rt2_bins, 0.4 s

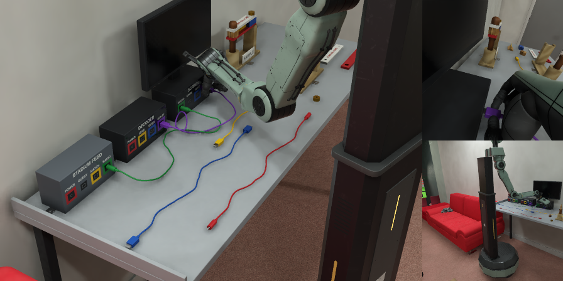R 693 -236 37, 38 3 -92, 12 -99 2, 3, tips 19 40 128, 24 70 131, 8 54 76, -13 51 68. Base. Camera -642 1055 1073, 60 -58 -56, -70 -72 0

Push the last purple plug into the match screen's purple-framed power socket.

0 132 129 128 127 127 125 255 129 128 128 128 127 128 128 128 128 128 128 128 128 128 128
